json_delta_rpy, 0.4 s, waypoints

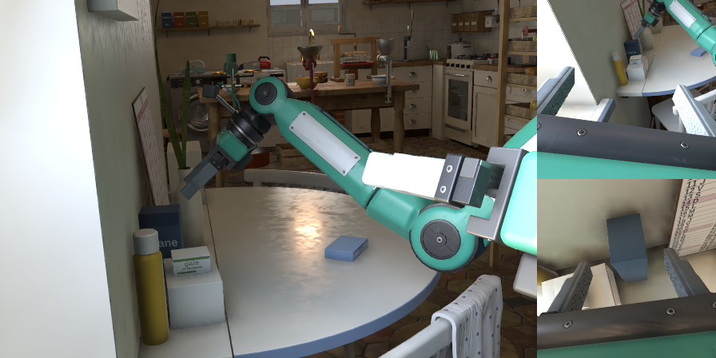R 675 -644 971, 74 -6 -67, -8 -100 0, 80. L 505 30 1113, 31 -95 -7, -88 -25 -41, 110. Camera 676 389 1222, -13 -96 -23, -99 15 -5

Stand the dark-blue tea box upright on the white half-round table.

{"right": {"position": {"x": 50.9, "y": -3.4, "z": -64.9}, "rotation": {"roll": -0.1, "pitch": -0.4, "yaw": 0.0}}, "left": {"position": {"x": 0.1, "y": 0.0, "z": -0.1}, "rotation": {"roll": 0.0, "pitch": -0.1, "yaw": 0.0}}}
